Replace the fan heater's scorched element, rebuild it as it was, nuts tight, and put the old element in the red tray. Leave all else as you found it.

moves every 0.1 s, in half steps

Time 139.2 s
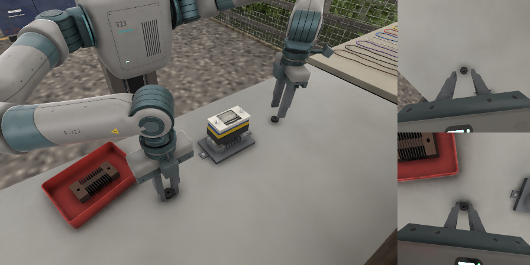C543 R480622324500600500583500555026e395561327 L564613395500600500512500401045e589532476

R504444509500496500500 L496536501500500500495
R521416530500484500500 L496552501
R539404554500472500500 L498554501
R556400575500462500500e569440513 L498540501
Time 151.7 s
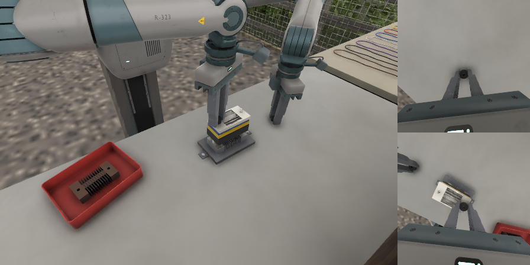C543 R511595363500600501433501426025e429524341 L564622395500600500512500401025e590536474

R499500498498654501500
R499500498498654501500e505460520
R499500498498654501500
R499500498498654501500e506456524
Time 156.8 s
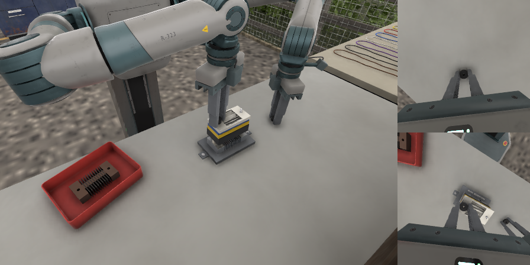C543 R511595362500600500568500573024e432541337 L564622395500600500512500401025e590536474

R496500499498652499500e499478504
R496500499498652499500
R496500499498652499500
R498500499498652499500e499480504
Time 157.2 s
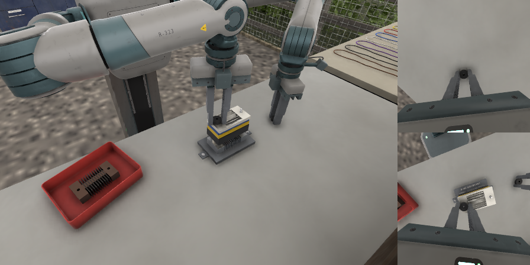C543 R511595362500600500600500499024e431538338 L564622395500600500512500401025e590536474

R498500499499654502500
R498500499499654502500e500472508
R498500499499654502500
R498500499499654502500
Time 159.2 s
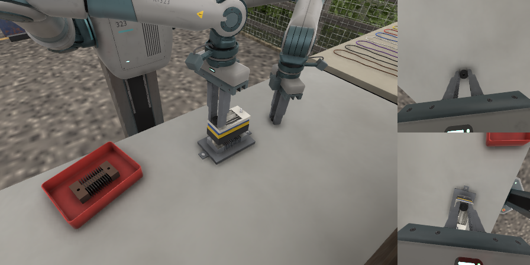C543 R512595363501600500437500578024e429511348 L564622395500600500512500401025e590536474

hold
hold
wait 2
R498498501500500500500
hold
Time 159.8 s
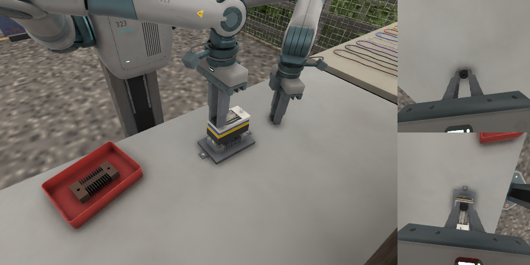C543 R512595363501600500446500584024e429510348 L564622395500600500512500401025e590536474

hold
hold
R496500499500492500513
R497500497499480502500
R497500497499442502500
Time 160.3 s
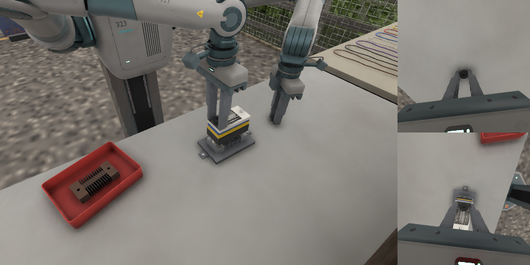C543 R511595362500600500444500583037e429510348 L564622395500600500512500401025e590536474

R496498499500402500500
R498498501502372501500e502542478
R496500501502356501500
R498498501500352500500
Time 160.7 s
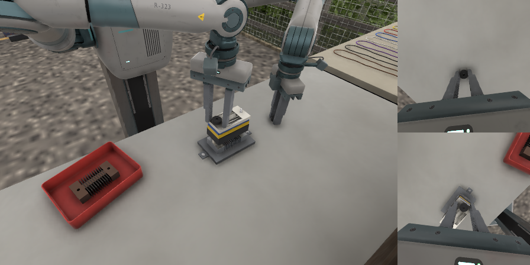C543 R511595362500600500407500537037e429515345 L564622395500600500512500401025e590536474

R498498501500350500500e503544480
R498498501500350500500
R496498501500350500500
R498500499502348501500e504544485
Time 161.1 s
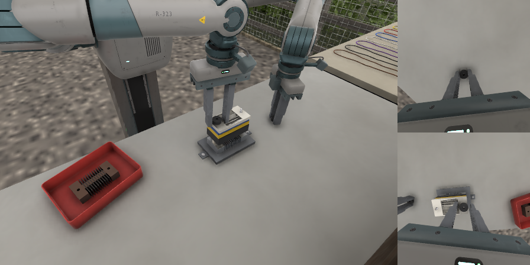C543 R511595362500600500409500458037e429522342 L564622395500600500512500401025e590536474

R496498499500348500500
R498498499500348500500e505532491
R498498501500350500500
R498498501500350500500
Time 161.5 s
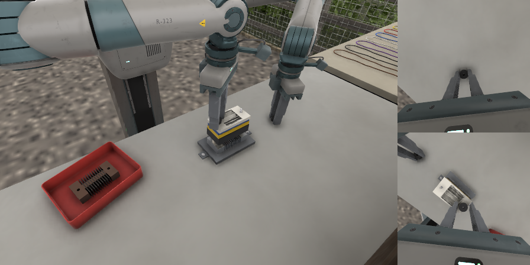C543 R511595362500600500470500405037e429527340 L564622395500600500512500401025e590536474

R498498501500350500500e506536491
R498500501500350500500
R498498501500348500500e506530493
R496500501500348500500
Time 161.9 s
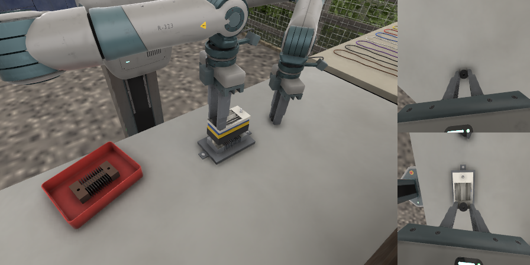C543 R511595362500600500540500408037e430533339 L564622395500600500512500401025e590536474

R498498499500348500500
R496500501502350501500e507528496
R498498499502350501500
R498498501500350500500
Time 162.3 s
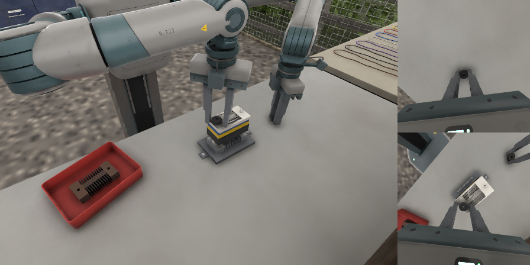C543 R511595362500600500597500477037e431537338 L564622395500600500512500401025e590536474

R498498501500348500500e507524498
R498498501501348498500
R498498499501348498500
R498498501500350500500e503524497
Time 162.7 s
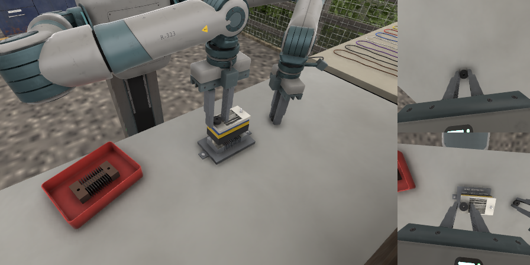C543 R512595362500600500583500556037e431540337 L564622395500600500512500401025e590536474

R496500501500356500500
R496498501500392500500
R498498501500440500476
R498498499500516500500e501494502
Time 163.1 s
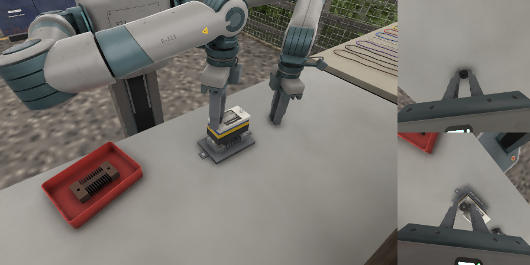C543 R511595362500600500532500595032e432543337 L564622395500600500512500401025e590536474

R498498499500580500500
R496498499500626500500
R496498499500646500500
R496498499498652499500e499478504
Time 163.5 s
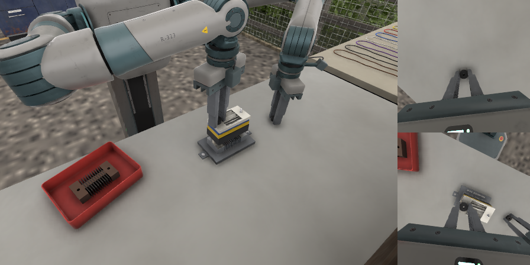C543 R511595362500600500575500566024e431541337 L564622395500600500512500401025e590536474

R496498499498652499500
R498498499498654499500
R498498499500654500500e499478504
R498498499500654500500
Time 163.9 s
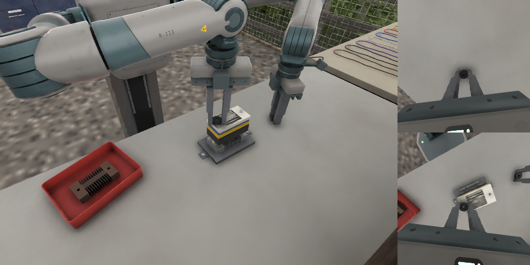C543 R511595362500600500599500489024e431538338 L564622395500600500512500401025e590536474

R498498499500654500500
R498500499499652502500e502472509
R498500499499652502500
R498500499499654502500
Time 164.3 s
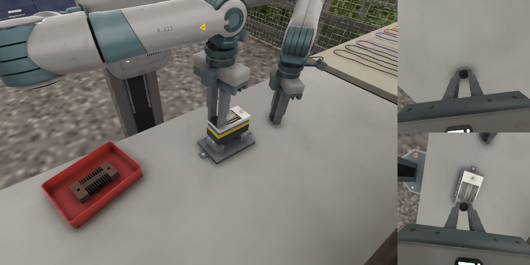C543 R511595362500600500559500419024e430533338 L564622395500600500512500401025e590536474

R498500499498654499500
R498500499498654499500e500472508
R498500499498654499500
R499500498498654499500e501464513
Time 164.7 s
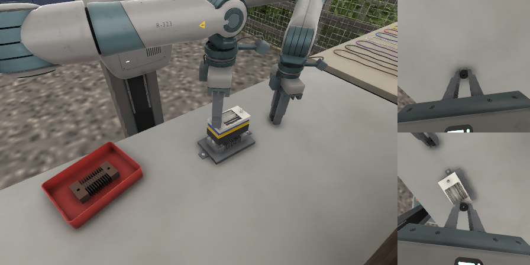C543 R511595363500600501479501402024e429529339 L564622395500600500512500401025e590536474

R499500498498654501500
R499500498498652501500
R499500498498652501500e504466516
R499500498498654501500
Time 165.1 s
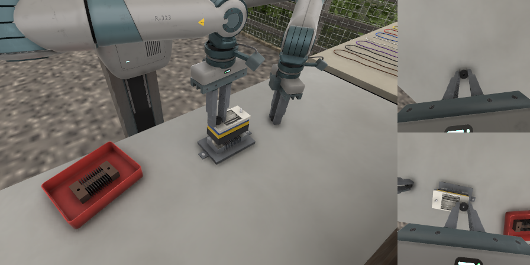C543 R511595363500600501414501450024e429523341 L564622395500600500512500401025e590536474

R499500498498654501500e505460520
R499500498498654501500
R499500498498654501500e504460522
R497500497498654501500
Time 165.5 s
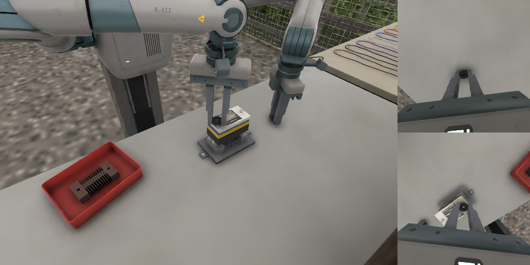C543 R511595363500600500405500531024e429517344 L564622395500600500512500401025e590536474

R497500497500646500500e506458524
R497500497500606500500
R497500497500562500500
hold
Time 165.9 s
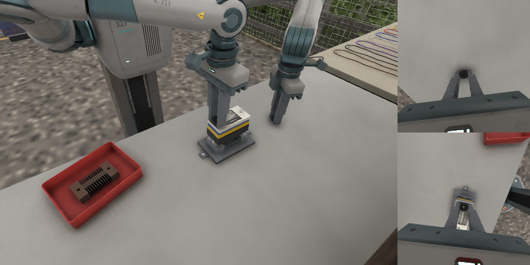C543 R511595363500600500443500582024e429511347 L564622395500600500512500401025e590536474

hold
hold
hold
R498498499
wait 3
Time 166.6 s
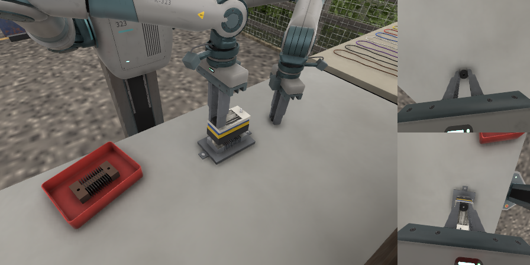C543 R511595363500600500446500584024e429511348 L564622395500600500512500401025e590536474

R496500499500494500513
R496500499500482500500
R496500499500442500500
R498498501500402500500
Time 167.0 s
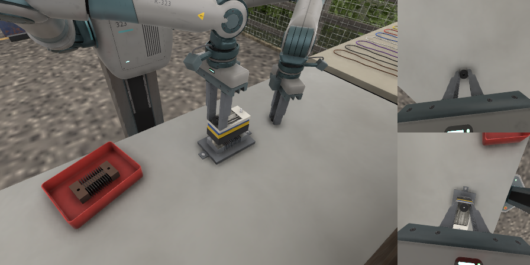C543 R511595362500600500438500579037e429511347 L564622395500600500512500401025e590536474

R498498501500370500500e502542478
R498498501500356500500
R496498499500352500500
R496498501502350501500e503544482
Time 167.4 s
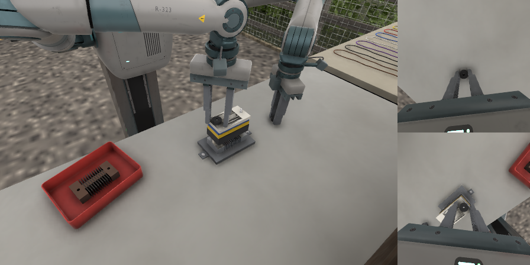C543 R511595362500600500402500517037e429518344 L564622395500600500512500401025e590536474

R496498499502350501500
R498498499502348501500
R498498501500348500500e506538487
R498498501500350500500
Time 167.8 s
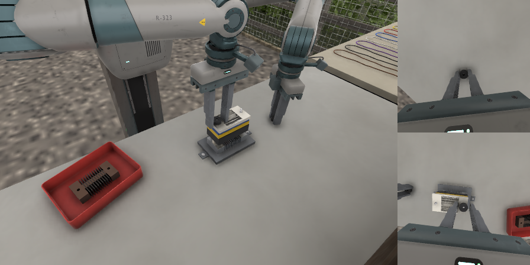C543 R511595362500600500420500440037e429524341 L564622395500600500512500401025e590536474

R498498501500350500500
R498498501500350500500e505538489
R498498499500348500500
R498498499500348500500e504530493
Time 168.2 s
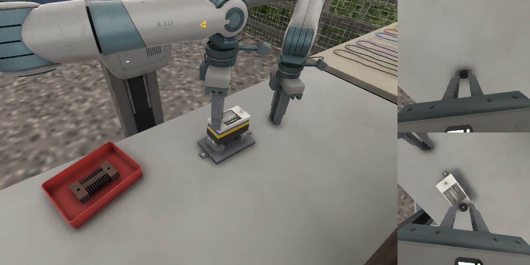C543 R511595362500600500480500402037e430530339 L564622395500600500512500401025e590536474

R498498501502350501500
R498498501502350501500
R498500501500350500500e505526495
R496498501501348498500
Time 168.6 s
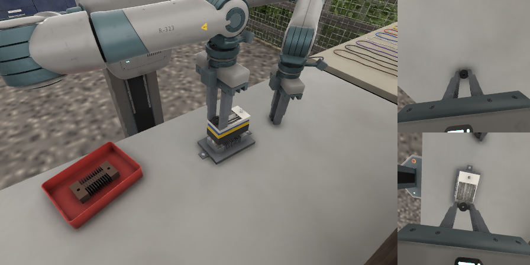C543 R512595362500600500566500425037e430534338 L564622395500600500512500401025e590536474

R496498501501348498500
R496498501500348500500
R498498499500350500500e509524498
R498498501500350500500
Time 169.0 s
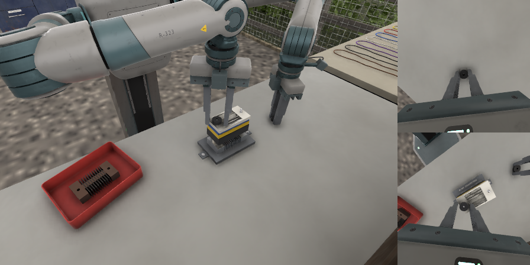C543 R511595362500600500600500498037e431538338 L564622395500600500512500401025e590536474

R498498499500350500500
R498498501500350500500e507524498
R498500501500348500500
R498498501502356501500
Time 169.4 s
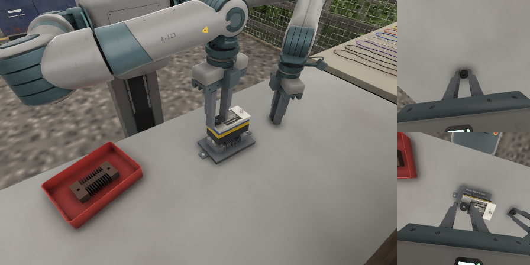C543 R511595362500600500570500571037e432541337 L564622395500600500512500401025e590536474

R496498499500390500500e502514499
R498498499500440500476
R496498499500516500500
R498498501500580500500
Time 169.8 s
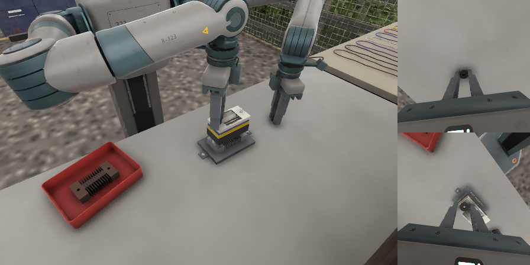C543 R511595362500600500533500594037e432543337 L564622395500600500512500401025e590536474

R498498501500626500500e498486501
R498498501500644500500
R496498501498650499500
R496498499498652499500e495480503
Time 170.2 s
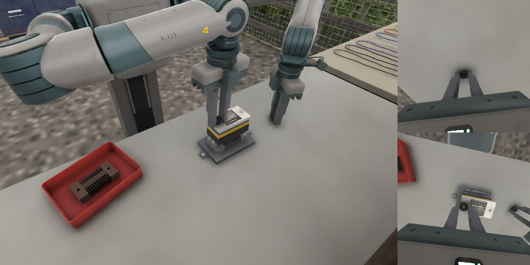C543 R511595362500600500587500549025e432540337 L564622395500600500512500401025e590536474

R496498501498654499500
R498498501498654499500
R498498501498654499500e500474506
R498498501498654499500
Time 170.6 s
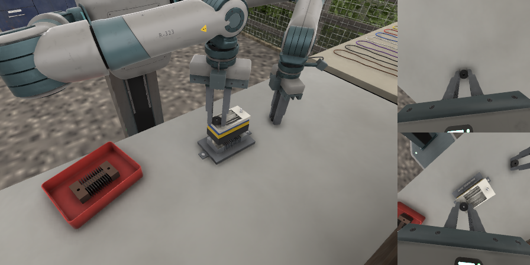C543 R511595362500600500595500469025e431537338 L564622395500600500512500401025e590536474

R498498499500654500500
R498498499500654500500e498474506
R498498499500652500500
R498498499500652500500
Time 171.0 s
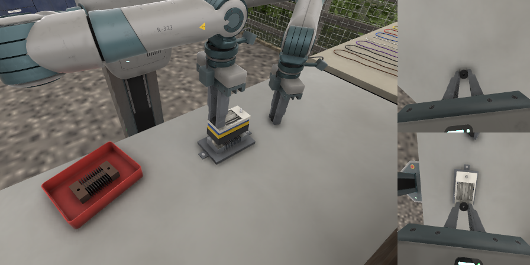C543 R511595362500600500540500408025e430532338 L564622395500600500512500401025e590536474

R500498500500654500500e501470511
R500498500500654500500
R501500498500654500500
R501500498498654499500e501468513
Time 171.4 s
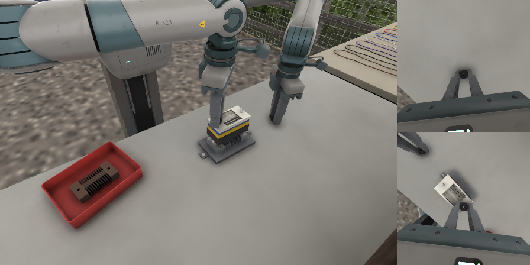C543 R511595363500600500459500409025e429528340 L564622395500600500512500401025e590536474

R499500498498654499500
R499500498498654499500
R499500498498654499500e502464515
R497500497500654500500
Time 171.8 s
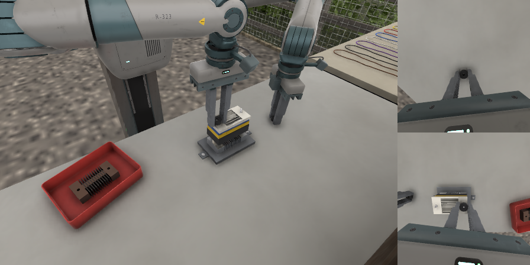C543 R511595362500600500405500469024e429522342 L564622395500600500512500401025e590536474

R498500499500654500500
R498500499500650500500e505462520
R498500499498624501500
R498498499500490500500
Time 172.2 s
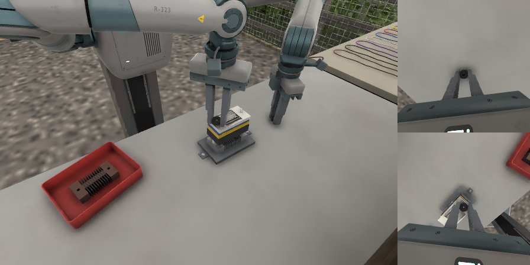C543 R511595362500600500411500546024e429516345 L564622395500600500512500401025e590536474

hold
hold
hold
hold
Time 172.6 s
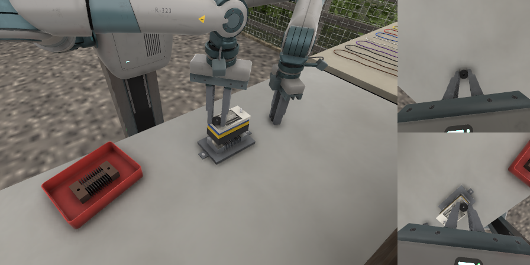C543 R511595362500600500404500528024e429518344 L564622395500600500512500401025e590536474

R498498499501504498500
R498498499501516498500
R498498501501528498500
R498498501500534500500
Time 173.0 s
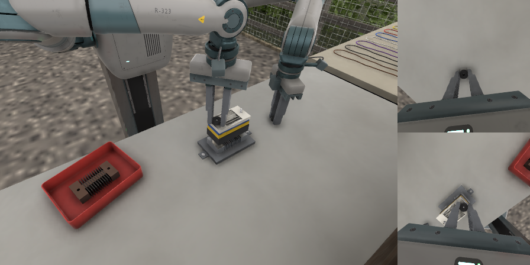C543 R511595362500600501405500532024e429518344 L564622395500600500512500401025e590536474

R498498499500536500500
R498498499500534500500
hold
R498498499500516500500
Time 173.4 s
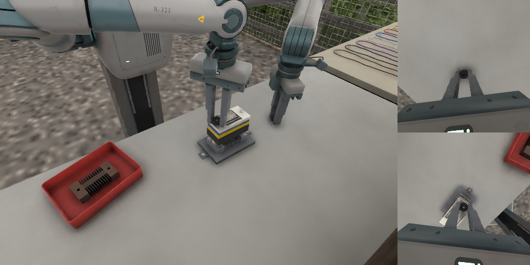C543 R511595362500600501412500548024e429517344 L564622395500600500512500401025e590536474

hold
hold
hold
hold
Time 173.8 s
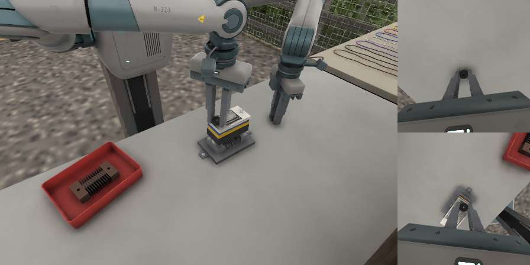C543 R511595362500600501413500550024e429517344 L564622395500600500512500401025e590536474

R498498499498502499516
hold
hold
hold
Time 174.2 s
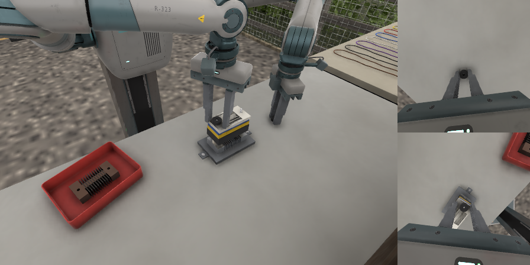C543 R511595362500600500414500550040e429516344 L564622395500600500512500401025e590536474

R496484501
R496458501
R483438485500500500510e482474505 L496484501
R463434459e458474495 L496460499
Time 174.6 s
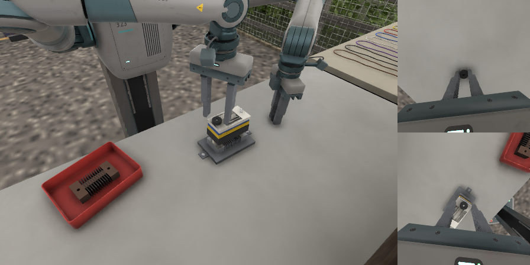C543 R511589361500600500414500551050e428514345 L564622395500600500512500401025e590536474

R438448429500500500513e433486480 L483428493500498500500
R418464405e413500468 L464404480500496500500
R407478392500500500512e406510464 L444392468500494500500
R403486385e404516466 L430386460500492500500
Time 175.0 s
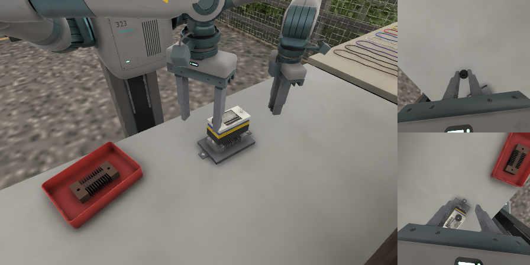C543 R498584347500600500414500551073e415512342 L559607392500600499514499401025e587530473

R403488385498500499512e407518469 L421386456500490500500
R405488385e410520472 L416388452500490500500
R402488386498500499511e413520476 L408400448500490500500
R404488387e420520480 L398418441500488500500
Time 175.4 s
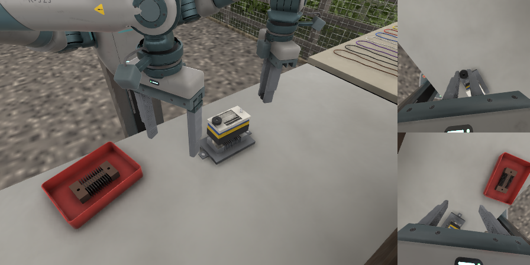C543 R483582329501600500414501551096e400515337 L546591384500600500520500402025e580519464

R412490397499500502506 L394448440500488500500
R428492414 L399478444500488500500
R448494440 L421506456500492500500
R472496467 L453526475
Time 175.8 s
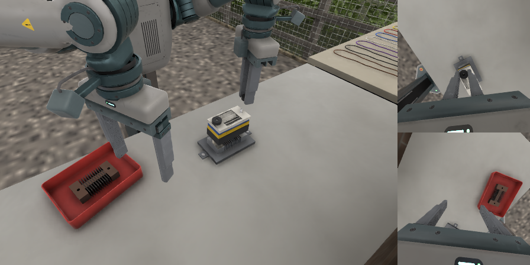C543 R472581316501600500414501551102e389518335 L532587376501600500525500403025e572513451

R489496489 L478532490
hold
hold
L499502502
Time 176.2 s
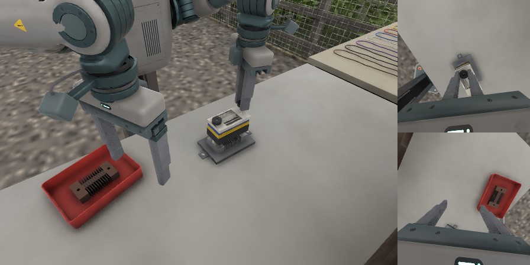C543 R471581315500600500414500550102e388518335 L529591375500600500526500404025e571515449

hold
hold
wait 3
R501498504
R503498505 L501498502
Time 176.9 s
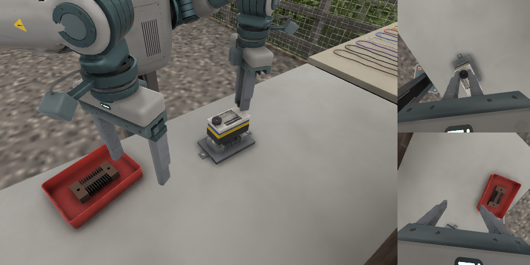C543 R471581315500600499414500551102e388518335 L529591375500600500526500403025e571515448

hold
hold
hold
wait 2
L499502504
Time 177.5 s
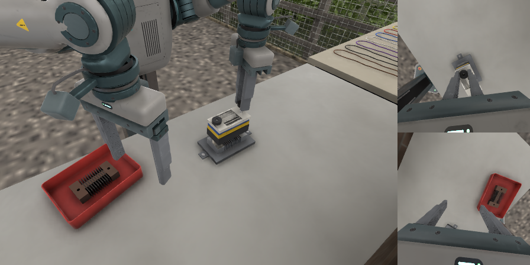C543 R472581315500600499414500551102e389518335 L529591375500600500526500403025e571515449

L499508504
L499512504
L499514502
L499512502
